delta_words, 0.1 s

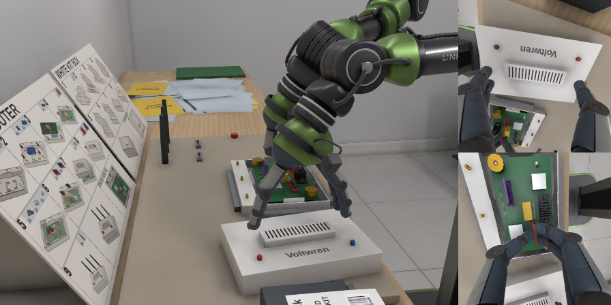R 118 341 786, 11 98 19, 99 -13 8, 0, tips 0 -7 144, 12 7 146, -12 8 146. L 105 338 579, 1 100 1, -96 1 -28, 126, tips 0 75 145, 12 -74 146, -12 -74 146. Base. Camera 435, -1 38 93, 100 1 0

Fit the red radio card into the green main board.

R right 6 down 16 near 8 tipright 1 open 1t500520489i500483492m500484492 L right 0 close 1t500500500i500500500m500500500 B500500500
